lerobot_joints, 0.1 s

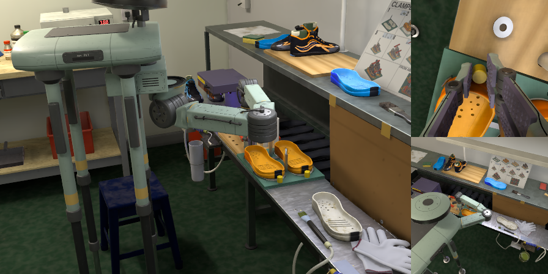R joints 42 89 -87 134 -89 92 -28, 539 146 48, 0 0 -100, 86 50 0, 19. Torso joints 611. Base. Camera 209 -1671 859, 8 92 -38, 99 -10 -5
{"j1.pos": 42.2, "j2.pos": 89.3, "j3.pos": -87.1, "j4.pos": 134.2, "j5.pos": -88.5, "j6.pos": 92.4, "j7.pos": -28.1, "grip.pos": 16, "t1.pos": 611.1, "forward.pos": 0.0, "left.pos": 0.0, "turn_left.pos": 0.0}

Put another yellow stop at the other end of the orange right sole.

{"j1.pos": 42.2, "j2.pos": 89.1, "j3.pos": -87.5, "j4.pos": 134.3, "j5.pos": -88.8, "j6.pos": 92.2, "j7.pos": -28.2, "grip.pos": 11, "t1.pos": 611.1, "forward.pos": 0.0, "left.pos": 0.0, "turn_left.pos": 0.0}
